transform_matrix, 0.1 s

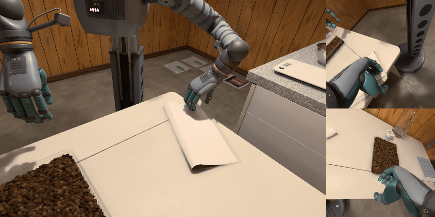R 415 -56 888, -22 1 -98, 91 37 -20, 36, tips 15 22 124, 21 73 125, 4 72 125, -12 73 122, -28 75 109. L 153 334 782, -15 12 -98, -30 94 16, 43, tips 15 -18 124, 21 -76 125, 4 -76 126, -13 -77 122, -27 -78 109. Camera 771 253 1192, -80 -6 -60, -12 99 6
right matrix: -0.359 0.907 -0.222 0.415 0.929 0.369 0.005 -0.056 0.087 -0.204 -0.975 0.888; gripper: 0.036; thumb: 0.015 0.022 0.124; index: 0.021 0.073 0.125; middle: 0.004 0.072 0.125; ring: -0.012 0.073 0.122; little: -0.028 0.075 0.109
left matrix: -0.942 -0.299 -0.155 0.153 -0.318 0.941 0.116 0.334 0.111 0.158 -0.981 0.782; gripper: 0.043; thumb: 0.015 -0.018 0.124; index: 0.021 -0.076 0.125; middle: 0.004 -0.076 0.126; ring: -0.013 -0.077 0.122; little: -0.027 -0.078 0.109

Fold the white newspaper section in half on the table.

right matrix: -0.359 0.907 -0.222 0.415 0.929 0.369 0.004 -0.056 0.086 -0.205 -0.975 0.888; gripper: 0.035; index: 0.021 0.073 0.126; ring: -0.013 0.073 0.122
left matrix: -0.940 -0.298 -0.166 0.151 -0.320 0.939 0.128 0.335 0.117 0.174 -0.978 0.778; gripper: 0.044; thumb: 0.015 -0.017 0.125; middle: 0.004 -0.077 0.127
